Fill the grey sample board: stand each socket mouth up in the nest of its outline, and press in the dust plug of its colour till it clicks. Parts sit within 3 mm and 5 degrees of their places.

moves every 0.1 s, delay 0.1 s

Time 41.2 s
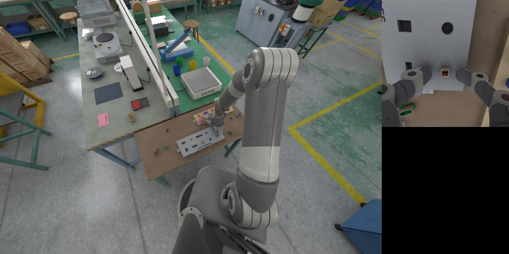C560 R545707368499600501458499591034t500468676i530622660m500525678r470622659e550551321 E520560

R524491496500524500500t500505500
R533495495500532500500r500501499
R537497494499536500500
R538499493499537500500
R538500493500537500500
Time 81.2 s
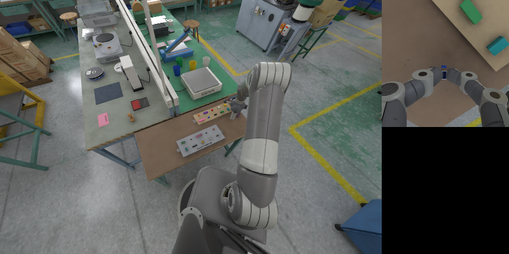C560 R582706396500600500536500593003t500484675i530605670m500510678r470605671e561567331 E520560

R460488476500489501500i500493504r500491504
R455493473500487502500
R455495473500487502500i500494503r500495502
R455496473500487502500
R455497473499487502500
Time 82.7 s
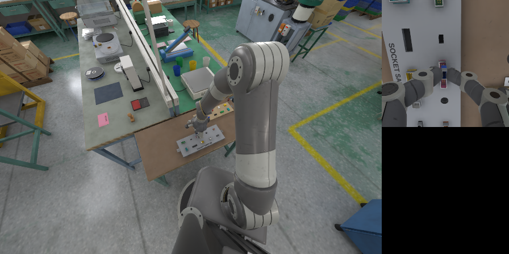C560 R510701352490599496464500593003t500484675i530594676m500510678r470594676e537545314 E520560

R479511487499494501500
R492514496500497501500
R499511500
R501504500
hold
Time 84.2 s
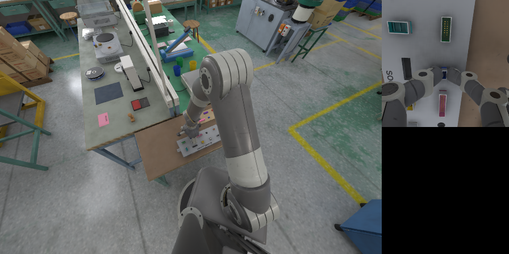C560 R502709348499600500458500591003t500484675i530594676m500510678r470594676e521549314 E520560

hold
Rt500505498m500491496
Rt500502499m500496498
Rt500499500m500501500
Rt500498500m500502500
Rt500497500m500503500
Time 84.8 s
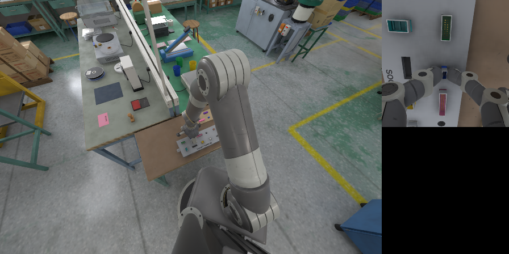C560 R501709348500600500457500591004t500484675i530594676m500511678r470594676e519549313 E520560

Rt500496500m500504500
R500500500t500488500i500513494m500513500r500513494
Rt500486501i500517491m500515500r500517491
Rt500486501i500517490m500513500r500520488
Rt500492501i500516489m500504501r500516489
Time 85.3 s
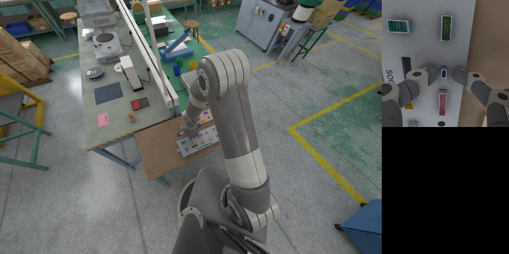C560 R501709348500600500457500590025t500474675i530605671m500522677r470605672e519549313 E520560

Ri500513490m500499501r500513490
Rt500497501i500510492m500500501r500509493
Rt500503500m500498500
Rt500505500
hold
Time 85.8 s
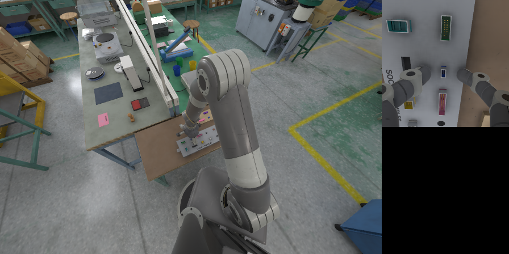C560 R501708348500600500457500590037t500467676i530624658m500527678r470623658e519549313 E520560

Rt500504499m500493498
Rt500513496i500496503m500478492r500496503
Rt500519493i500492507m500470487r500493506
Rt500499501i500501499m500507502r500501499
R501493501m500519507
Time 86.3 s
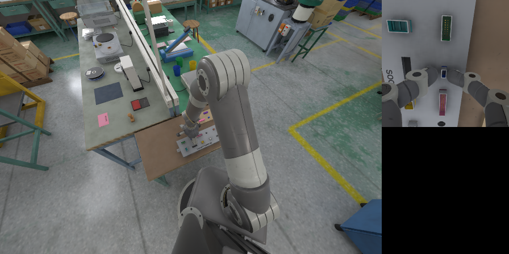C560 R501709348500600500457500590012t500477674i530622659m500512673r470622659e519549313 E520560

R503486501t500489504m500524508
R513485507500499500500t500495502i500503497m500509503r500502498
R526489514500497500500m500501501
R537492521500496501500i500503497m500498500
R544494525501496501500i500504496
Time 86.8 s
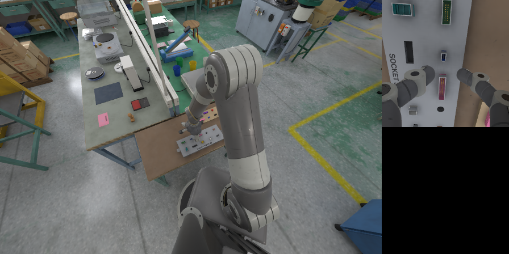C560 R507703351500600500456500590031t500473676i530622660m500527679r470624657e525545311 E520560

R546496526501496500500
R546497526501496500500
R546498526501496501500
R546498525501496501500
R546498525501496500500
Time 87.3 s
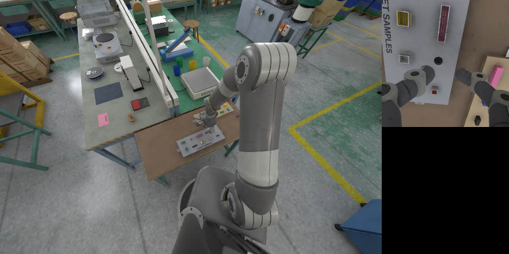C560 R532701366499600502448498585030t500472676i530622659m500525679r470624657e544546316 E520560

R546499526501496500500
R546500526501496500500
R547500526501496500500
R546500526501496501500
R546500526501496501500
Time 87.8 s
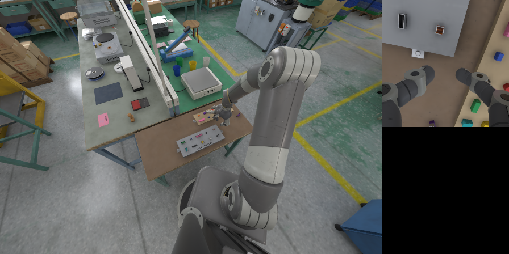C560 R558700380498600503441496581030t500472676i530622659m500525679r470624657e562551320 E520560

R546501526501495500500
R546502526501495500500
R546502526501496501500
R546503526502496501500
R541504522502496500500
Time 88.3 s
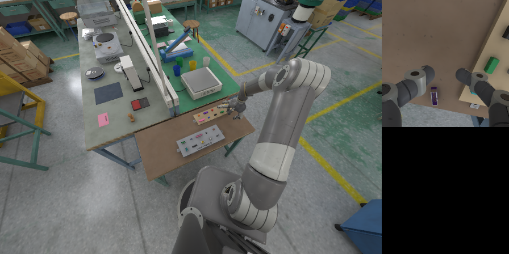C560 R583701394496600503434495575030t500472676i530622659m500525679r470624657e578562323 E520560

R534504519501497500500
R524504514501498500500
R516505509
R508504504
hold
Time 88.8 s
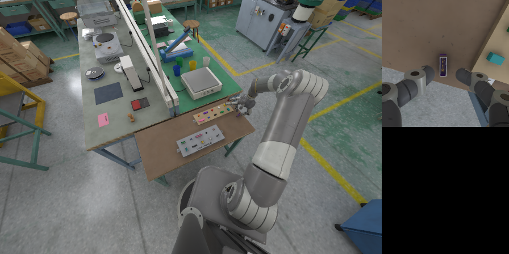C560 R600703404495600505431493572030t500472676i530622659m500525679r470624657e587572325 E520560

R500500500
hold
hold
hold
R499511501500498500500t500506500i500503497m500494500
R499521501500497500500
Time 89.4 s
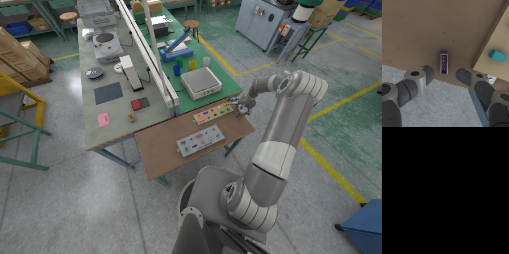C560 R601704404495600505431493572030t500472676i530622659m500525679r470624657e588572326 E520560

R500522500t500506500m500494500
R500515501t500506500m500494500
R500507500t500506500m500494500
Rt500506500m500494500
Rt500506500m500494500
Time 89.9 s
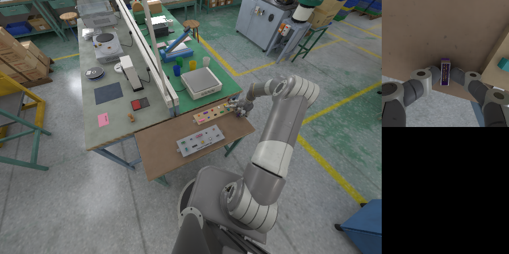C560 R600713404495600505429493570011t500482676i530621660m500516679r470624657e588579328 E520560

R500500500t500502499i500503497m500496498
Rt500504498i500501499m500491496r500497503
Rt500507497i500497502m500487494r500493506
Rt500508497i500494505r500493506
Rt500509497i500493505m500487495r500492506
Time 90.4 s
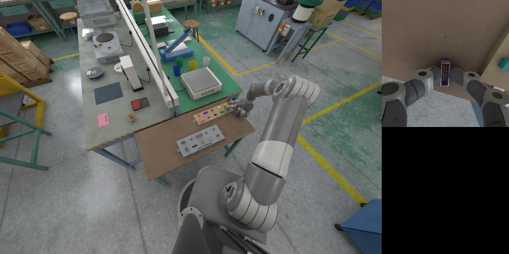C560 R600713404495600505429493570008t500483676i530616664m500514678r470620661e588579328 E520560

R500499500i500495503r500492506
R499492499i500496503r500492506
R497484497t500508497i500493504r500492505
R488481490500501500500r500492505
R477483483499503500500i500497502r500492505
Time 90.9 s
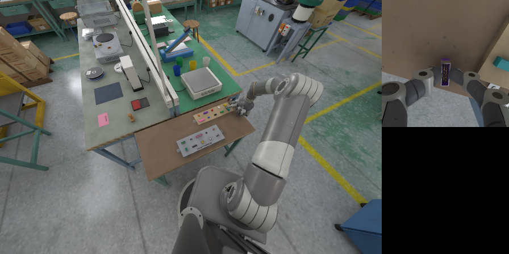C560 R599708403495600505429493570007t500484676i530606671m500514678r470608670e588576327 E520560

R467487477499504500500i500495502r500492505
R462490472498504500500
R461492469498504500500
R460494470498504500500i500495502r500499500
R460495470498504500500
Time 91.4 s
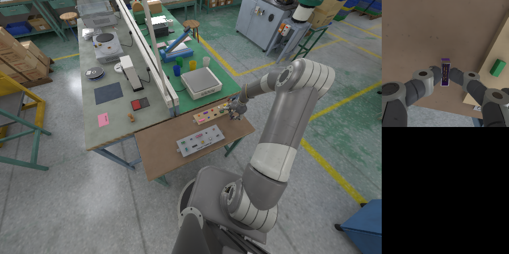C560 R580702389496600504434495575007t500484676i530599674m500514678r470599675e579560322 E520560

R460496470498504501500
R460497470498504501500i500498501r500498501
R459497469498504500500
R459498470498504500500
R459499470499505500500
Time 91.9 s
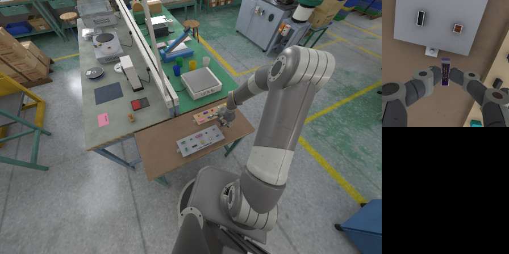C560 R558700372496600501441496580007t500484676i530595676m500514678r470597676e565549317 E520560

R461499470499504501500
R460499469498504501500
R460499470498504500500
R459500470498504500500
R460501469498504501500
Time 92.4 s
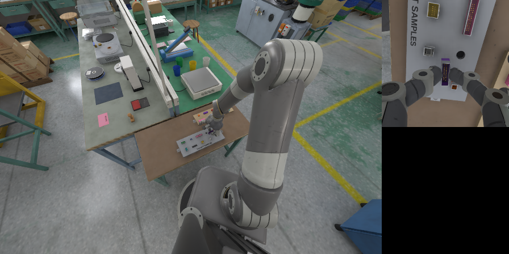C560 R535700355496600500448498585007t500484676i530595676m500514678r470597676e551543313 E520560

R461501470498504501500
R460502470499504500500
R460504471499504500500
R466506474499503501500
R474509480499503501500
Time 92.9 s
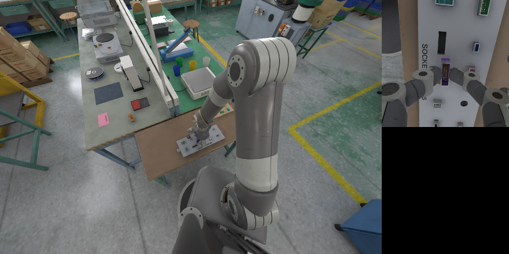C560 R514701339495600498455500589007t500484676i530595676m500514678r470597676e535540309 E520560

R486512489
R495513496
R500508500
hold
hold
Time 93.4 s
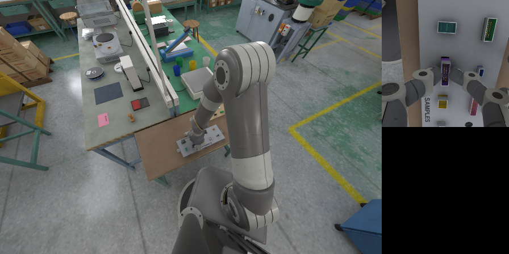C560 R508707335495600497457500590007t500484676i530595676m500514678r470597676e528544311 E520560

hold
R499502499
R499503499
R500504500
R502504501
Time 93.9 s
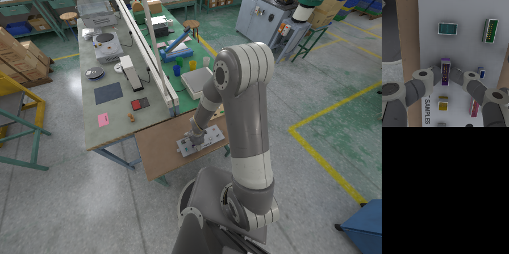C560 R508707335495600497457500590007t500484676i530595676m500514678r470597676e528544311 E520560

R501503500501500497500
R498502499503500495500
R498501499503500496500
R499501500501500498500
hold
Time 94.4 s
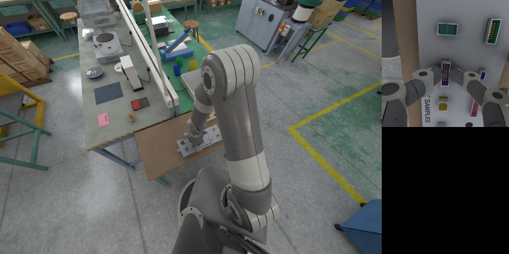C560 R508708335500600500457500590007t500484676i530595676m500514678r470597676e522545309 E520560

hold
Rt500506498m500490497r500499500
Rt500502499m500497499
Rt500499500m500501500r500501500
Rt500498500m500502500r500501500
Rt500497500m500503500
Rt500495500m500504500
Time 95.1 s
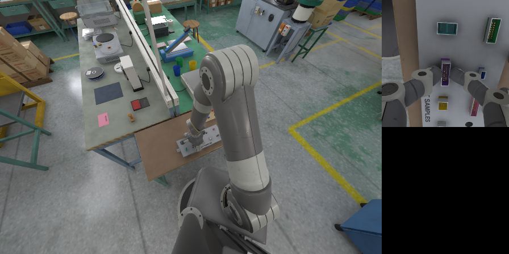C560 R508708335500600500457500590010t500482676i530595676m500516678r470597676e521545309 E520560

Rt500487500i500514492m500512500r500513492
Rt500486500i500517491m500513500r500520487
Rt500487500i500517490m500512500r500520487
Rt500491500i500514490m500508500r500514490
R500499500t500494500i500513490r500509493
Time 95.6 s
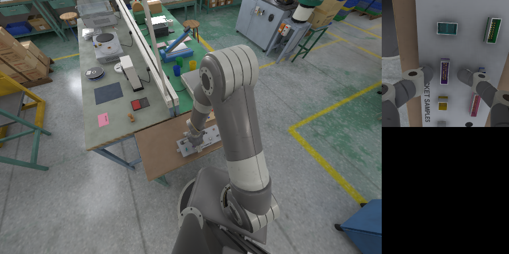C560 R508709335500600500457500590037t500469675i530613666m500529678r470617663e520545309 E520560

R501493501t500501500m500497499
R503486503500499500500t500513497i500501500m500480495r500499501
R510485514500497499500t500524493i500492506m500466487r500493505
R518490526500495499500t500500501i500502498m500502501r500502498
R525494537501493499500t500495503
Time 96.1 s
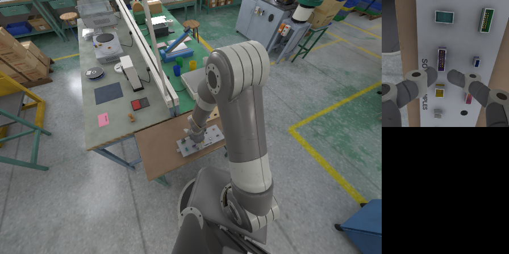C560 R511703339501600500454500589004t500480672i530618663m500508670r470618662e524542307 E520560

R529495541501492498500m500518507
R530496542501492498500
R529497543501491498500
R529498544502491498500t500499500
R530498543502492498500
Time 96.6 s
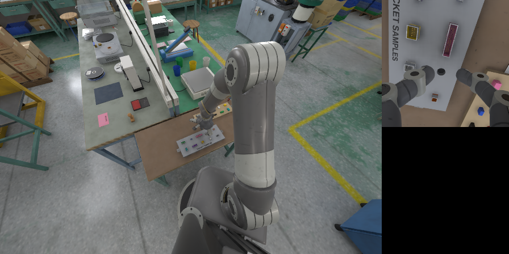C560 R527701362504600502440500580031t500472676i530625657m500526678r470624657e535545314 E520560

R530498542502492498500
R530498543502491498500
R529499543502492498500
R529500543502492499500
R529500543502491499500
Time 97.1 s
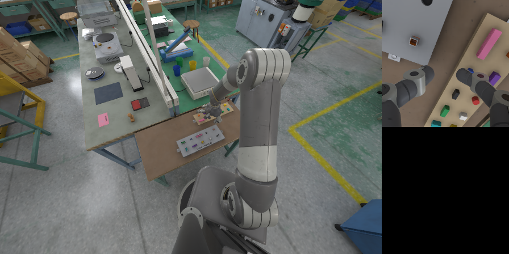C560 R543700386506600506428501569031t500472676i530625657m500526678r470624657e546552322 E520560

R530500543503491498500
R529500542503492498500
R530500542502492499500
R530501543502492499500
R530501543503492499500
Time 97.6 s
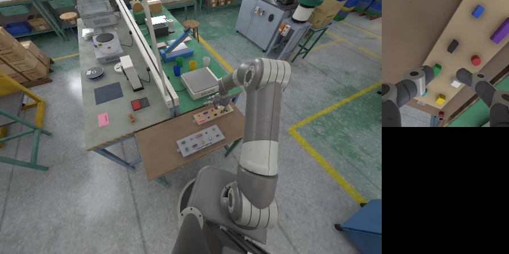C560 R560700410507599509417501556031t500471676i530625657m500526678r470624657e557563330 E520560

R529501543503491499500
R530502543503491499500
R530503543503492499500
R529503542503492499500
R526503537503492499500
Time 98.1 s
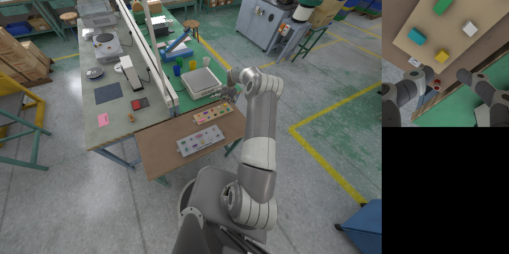C560 R576701434507599514409500542031t500471676i530625657m500526678r470624657e566582337 E520560

R521504531503494499500
R515505522502496499500
R509505514502497500500
R504503507
R502501502
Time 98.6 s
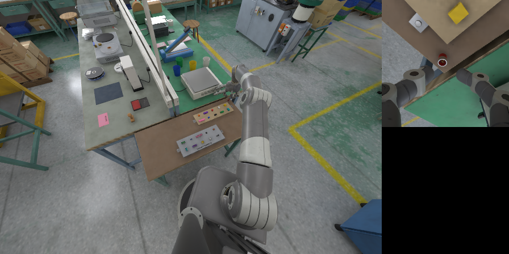C560 R585704446506598517406500533031t500471676i530625657m500526678r470624657e569603342 E520560

hold
hold
hold
hold
R500499501
hold
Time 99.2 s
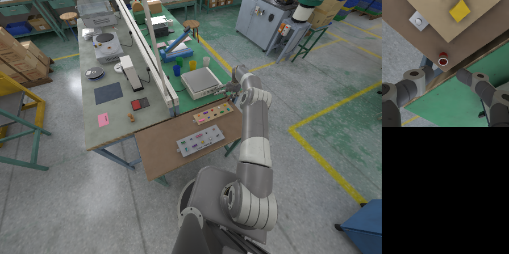C560 R585704447506598518406500533031t500471676i530625657m500526678r470624657e570603342 E520560

hold
hold
R501511498t500505500m500495500
R502521498
R502522499499500500500t500505500m500495500
R501515500t500505500m500495500
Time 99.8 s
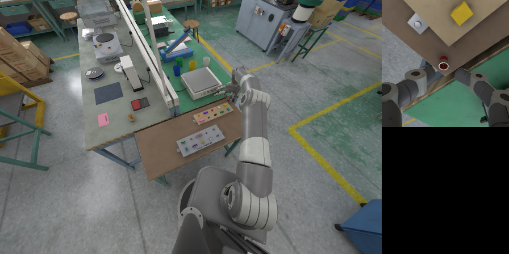C560 R585708447506598518406500533025t500474676i530625657m500523678r470624657e570606342 E520560

R500508499t500505500m500495500
Rt500505500m500495500
Rt500505500m500495500
Rt500501500m500499500
Rt500503499i500498502m500495498r500499501
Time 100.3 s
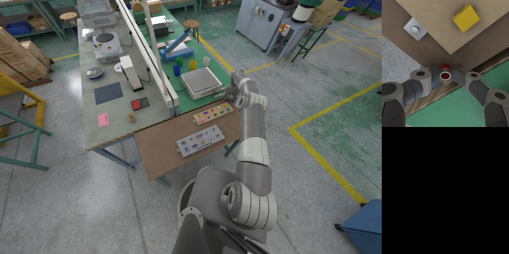C560 R586713446506598517406500533013t500481676i530625657m500517678r470624657e569610342 E520560

Rt500505498i500493506m500491496r500493505
Rt500507497m500488495r500493506
Ri500492506r500492506
R500498500t500508497i500492506r500492506
R499492499i500492506m500488496r500492506
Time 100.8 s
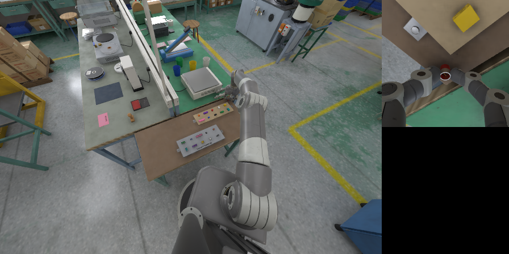C560 R586713446506598517406500533011t500482676i530618663m500516678r470617663e569610342 E520560

R497485496500501500500i500492505r500492505
R491483487500504500500i500492505r500492505
R485486476499507500500i500492505r500492505
R479489467498508500500i500492505r500492505
R474491461498510501500i500492504r500491504
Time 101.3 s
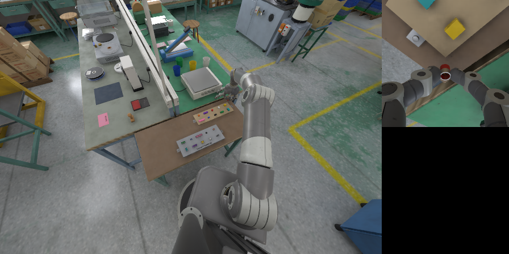C560 R582706441507598517408500539011t500482676i530605671m500516678r470605671e569595340 E520560

R472493458498511501500
R472495456498512501500i500496502r500495502
R471497455497512501500i500497501
R471498455497511501500
R471498456497511502500
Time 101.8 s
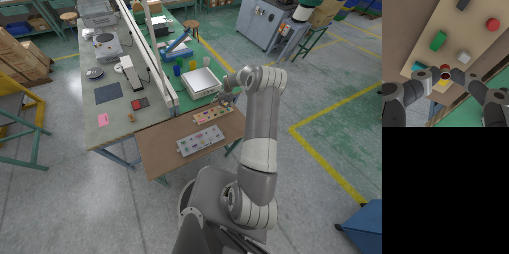C560 R567703418509599513418500557011t500482676i530596676m500516678r470595676e561571333 E520560

R471498456498512502500
R471499456498512501500
R471500456497512501500
R471501456497512502500
R471501456498511502500
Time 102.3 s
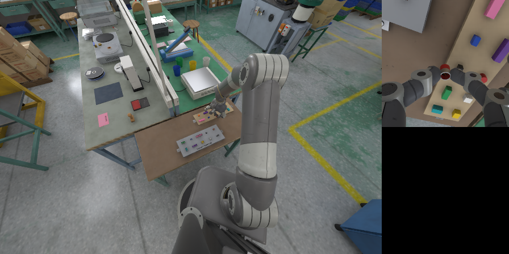C560 R551702393509599508433500574011t500482676i530595676m500516678r470595676e550557325 E520560

R471501456498511501500e474485486
R471502456498511501500
R474504460498511501500
R479505466499509502500
R485506476499506501500
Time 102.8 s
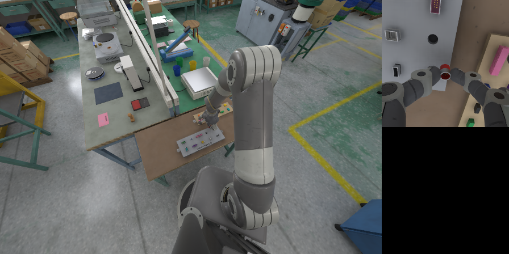C560 R535703369507600504451500587011t500482676i530595676m500516678r470595676e537549318 E520560

R491508486499504501500
R496507494
R499503498
hold
hold
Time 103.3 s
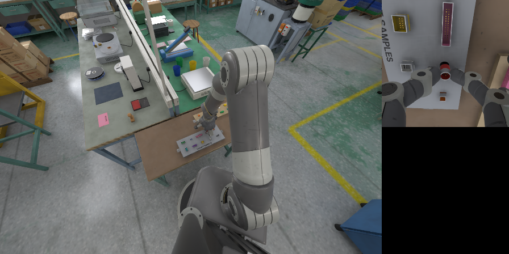C560 R531706362506600503457500590011t500482676i530595676m500516678r470595676e533548317 E520560

R500502500
R499504500
R500504500
R501503500500500499500
R500503499502500494500
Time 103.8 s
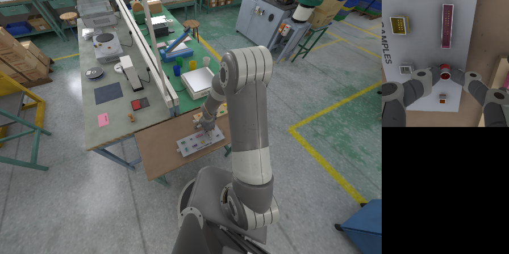C560 R530708362506600503457500590011t500482676i530595676m500516678r470595676e533549318 E520560

R497503498505500490500e458504491
R495502498504500492500
R498502499502500496500
hold
hold
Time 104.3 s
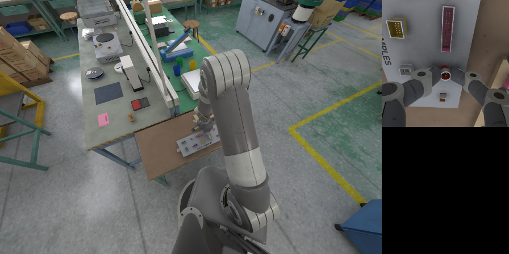C560 R530708361517598507457500590010t500482675i530595676m500516678r470595676e520551315 E520560

Rt500505498m500490496
Rt500502499m500496498
Rt500499500m500501500
Rt500498500m500502500
Rt500497500m500503500
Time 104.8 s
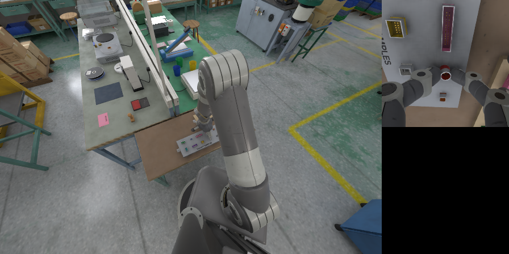C560 R530708361517598508457500590012t500482675i530595676m500517678r470595676e520551315 E520560

Rt500495500m500504500
Rt500493501i500512494m500506501r500512494
Rt500492502i500520489m500506501r500517491
R501501500t500492502i500520488m500506501r500517490
R501495500i500516489m500505501r500516489
